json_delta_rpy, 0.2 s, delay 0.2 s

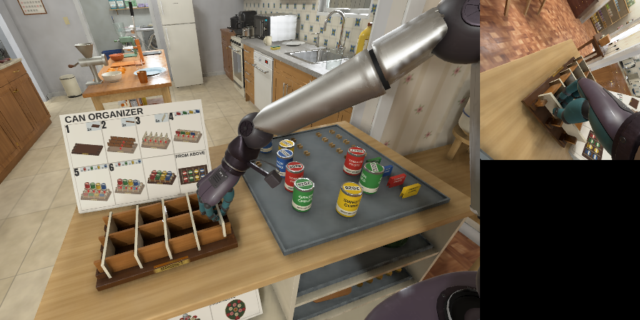R 451 329 81, 21 -2 -98, -26 96 -7, 1, tips 16 38 125, 21 56 125, 4 52 126, -13 48 122, -28 50 109. Base. Camera 32 382 528, 79 -22 -57, -30 -95 -5

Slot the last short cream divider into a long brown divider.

{"arm": {"position": {"x": 0.0, "y": 1.1, "z": -5.2}, "grip": 0.00}}
